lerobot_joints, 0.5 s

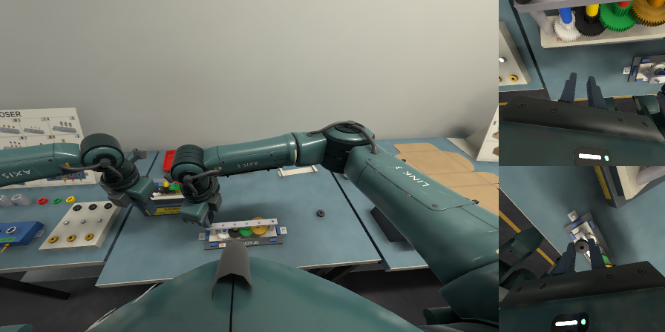R joints 82 0 -94 95 -98 87 -157, 349 91 112, 0 0 -100, 95 -31 0, 25. L joints 99 63 -112 119 -93 76 -142, 386 267 122, 0 0 -100, -30 -95 0, 21. Torso joints 431. Base. Camera 111 -6 542, 71 -5 -70, -7 -100 0
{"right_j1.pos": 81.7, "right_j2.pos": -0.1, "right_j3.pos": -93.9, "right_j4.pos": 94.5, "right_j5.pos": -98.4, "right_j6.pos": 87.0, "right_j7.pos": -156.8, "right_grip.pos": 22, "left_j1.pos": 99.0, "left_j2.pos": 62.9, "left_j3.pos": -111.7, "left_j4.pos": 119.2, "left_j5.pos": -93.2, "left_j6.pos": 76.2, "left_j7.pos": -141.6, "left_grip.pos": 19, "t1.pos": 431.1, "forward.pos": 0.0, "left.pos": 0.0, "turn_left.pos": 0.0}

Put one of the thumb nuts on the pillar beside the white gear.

{"right_j1.pos": 80.7, "right_j2.pos": -0.1, "right_j3.pos": -95.1, "right_j4.pos": 94.6, "right_j5.pos": -99.8, "right_j6.pos": 85.9, "right_j7.pos": -156.4, "right_grip.pos": 0, "left_j1.pos": 98.9, "left_j2.pos": 62.9, "left_j3.pos": -111.7, "left_j4.pos": 119.2, "left_j5.pos": -93.2, "left_j6.pos": 76.2, "left_j7.pos": -141.6, "left_grip.pos": 19, "t1.pos": 431.1, "forward.pos": 0.0, "left.pos": -0.2, "turn_left.pos": 0.0}
